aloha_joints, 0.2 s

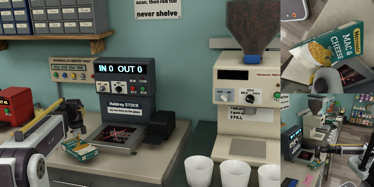R joints -60 85 28 80 0 -85 51, 343 508 962, 0 0 -100, -16 99 0, 0. Torso joints 703. Camera 81 -844 1646, 38 87 -32, 91 -42 -6
[-1.048, 1.489, 0.028, 0.080, -0.002, -1.487, 0.892, 0.00, 0.703]

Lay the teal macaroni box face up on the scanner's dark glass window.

[-1.049, 1.546, 0.028, 0.079, -0.002, -1.544, 0.893, 0.00, 0.703]
